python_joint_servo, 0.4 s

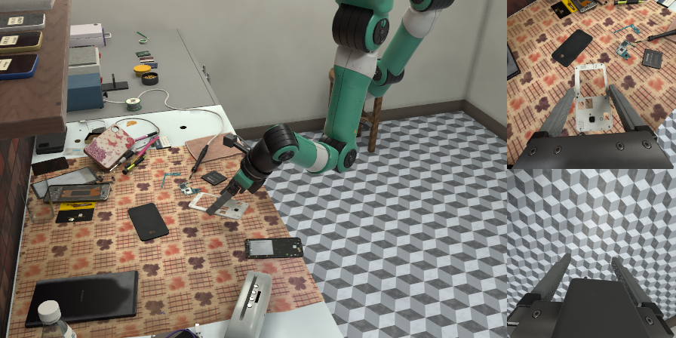R joints 25 19 36 0 -55 -25, 274 -327 533, 0 0 -100, 0 -100 0, 80. L joints 85 3 124 -144 106 -51, 167 498 834, 59 18 -79, 29 -96 0, 67. Torso joints 219. Base. Camera -516 1222 1562, 52 -66 -54, -78 -62 0
right.servo_j([0.432, 0.329, 0.627, -0.003, -0.957, -0.431])
right.gripper.move(0.080)
left.servo_j([1.479, 0.044, 2.162, -2.505, 1.852, -0.888])
left.gripper.move(0.067)
torso.move(0.219)
base.move(0.000, 0.000, 0.000)

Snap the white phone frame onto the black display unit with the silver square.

right.servo_j([0.433, 0.328, 0.628, 0.000, -0.957, -0.433])
left.servo_j([1.476, 0.045, 2.162, -2.510, 1.852, -0.886])
left.gripper.move(0.058)
base.move(0.042, -0.038, 0.224)
